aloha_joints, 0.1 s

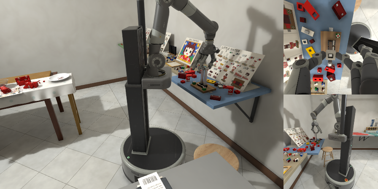R joints -10 4 12 124 -18 61 155, 427 148 967, 0 0 -100, -85 -53 1, 27, tips 0 -27 175, 30 94 177, 0 24 178, -30 99 175. Torso joints 684. Base. Camera 209 -1232 1427, -19 87 -45, 98 18 -7
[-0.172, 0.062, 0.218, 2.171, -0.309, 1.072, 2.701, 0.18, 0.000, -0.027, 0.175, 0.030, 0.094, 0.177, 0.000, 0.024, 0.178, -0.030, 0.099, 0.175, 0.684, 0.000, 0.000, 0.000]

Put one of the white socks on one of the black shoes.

[-0.174, 0.082, 0.218, 2.184, -0.303, 1.033, 2.718, 0.08, 0.000, -0.022, 0.174, 0.030, 0.095, 0.176, 0.000, 0.017, 0.176, -0.030, 0.099, 0.175, 0.684, 0.000, 0.000, 0.000]
